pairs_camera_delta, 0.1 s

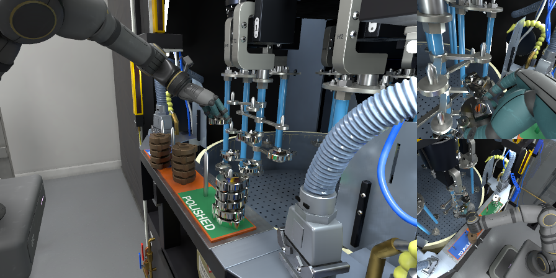R 26 -54 686, 48 65 60, 62 23 -75, 30, tips 12 10 105, 13 69 106, 5 37 54. Base. Camera 1163, 1 -96 -29

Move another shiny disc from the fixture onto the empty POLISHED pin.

position x=-18 y=+21 z=-57 rotation rx=-0.4 ry=+6.1 rz=+2.2 grip=-15 thumb thumb_x=+3 thumb_y=+21 thumb_z=-3 index index_x=+2 index_y=-20 index_z=-3 middle middle_x=+0 middle_y=+1 middle_z=+0 | base forward=+0 left=+0 turn_left=+0.0
